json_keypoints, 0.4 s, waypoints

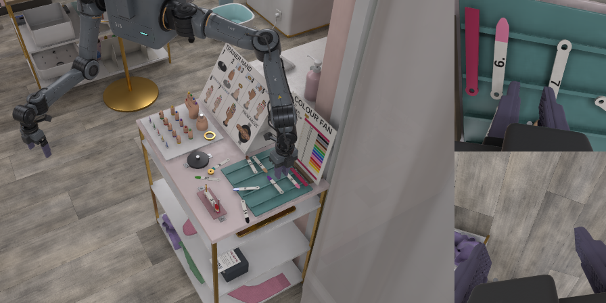R 526 -261 697, 0 0 -100, 0 -100 0, 94. L 228 772 837, 0 0 -100, 86 -51 0, 24. Base. Camera 1297 1164 2097, -60 -36 -71, -51 86 0
{"right": {"points": [525.7, -260.9, 816.5, 525.7, -203.7, 696.6, 525.7, -317.7, 696.4]}, "left": {"points": [227.5, 772.2, 957.3, 246.5, 760.9, 837.3, 208.9, 783.3, 837.2]}, "base": [0.0, 0.0, 0.000]}

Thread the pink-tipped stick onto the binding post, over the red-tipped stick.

{"right": {"points": [525.9, -260.9, 816.6, 525.9, -203.8, 696.6, 525.9, -317.8, 696.5]}, "left": {"points": [196.7, 796.8, 958.2, 215.6, 785.6, 838.2, 177.9, 808.0, 838.2]}}
